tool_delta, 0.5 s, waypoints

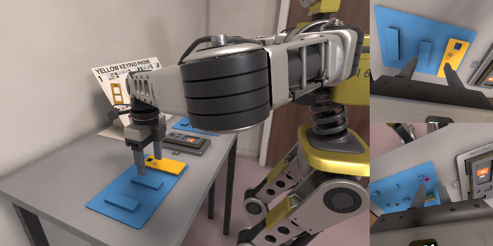R 84 312 759, 1 100 -1, -52 0 -85, 30. L -99 310 467, 0 100 1, 43 0 90, 66. Base. Camera 362, -1 39 92, 100 2 0

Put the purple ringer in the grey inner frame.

R500488512500499488500 L499500500501500500500 B499500500
